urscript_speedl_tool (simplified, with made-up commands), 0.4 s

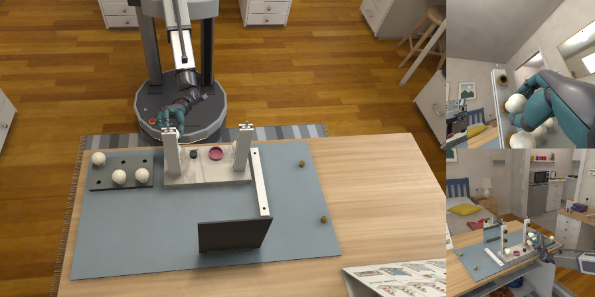R -128 805 598, 12 13 -98, -69 -70 -18, 36, tips 15 18 122, 24 69 123, 6 70 123, -8 29 64, -17 31 56. Base. Camera 973, 4 83 56, 100 -5 0

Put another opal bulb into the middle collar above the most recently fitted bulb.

speedl(in_tool([-0.009, -0.001, 0.000, 0.14, 0.20, 2.02]), a=5)
rq_move(197)
set_thumb([0.000, 0.000, 0.000])
set_index([0.000, 0.000, 0.000])
set_middle([0.000, 0.000, 0.000])
set_ring([0.000, 0.000, 0.000])
set_little([0.000, 0.000, 0.000])
set_base([0.000, 0.000, 0.000])
